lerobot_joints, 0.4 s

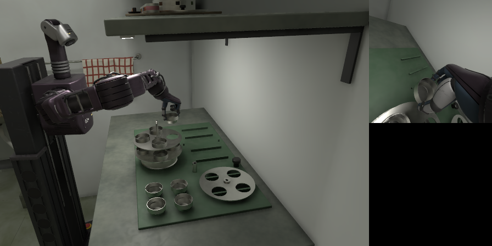R joints 112 34 -102 117 75 -60 58, 474 -1 1023, 0 0 -100, 85 53 0, 35, tips 12 6 105, 13 70 105, 6 37 53, -8 34 48, -18 34 43. Torso joints 622. Base. Camera 499 -1017 1424, 3 92 -39, 100 -4 -3
{"j1.pos": 111.5, "j2.pos": 34.3, "j3.pos": -101.9, "j4.pos": 116.8, "j5.pos": 75.3, "j6.pos": -59.6, "j7.pos": 57.7, "grip.pos": 43, "thumb_x.pos": 12.5, "thumb_y.pos": 6.1, "thumb_z.pos": 104.8, "index_x.pos": 12.9, "index_y.pos": 69.7, "index_z.pos": 105.4, "middle_x.pos": 5.6, "middle_y.pos": 37.4, "middle_z.pos": 53.2, "ring_x.pos": -8.2, "ring_y.pos": 34.4, "ring_z.pos": 47.9, "little_x.pos": -18.0, "little_y.pos": 34.1, "little_z.pos": 43.3, "t1.pos": 622.0, "forward.pos": 0.0, "left.pos": 0.0, "turn_left.pos": 0.0}

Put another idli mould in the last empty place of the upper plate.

{"j1.pos": 109.8, "j2.pos": 49.3, "j3.pos": -102.8, "j4.pos": 119.3, "j5.pos": 79.6, "j6.pos": -55.8, "j7.pos": 39.9, "grip.pos": 24, "thumb_x.pos": 12.8, "thumb_y.pos": 18.5, "thumb_z.pos": 103.8, "index_x.pos": 13.7, "index_y.pos": 57.9, "index_z.pos": 104.6, "middle_x.pos": 5.6, "middle_y.pos": 37.5, "middle_z.pos": 53.2, "ring_x.pos": -8.3, "ring_y.pos": 34.6, "ring_z.pos": 47.6, "little_x.pos": -17.8, "little_y.pos": 34.2, "little_z.pos": 43.3, "t1.pos": 622.3, "forward.pos": -0.1, "left.pos": -0.1, "turn_left.pos": 0.0}
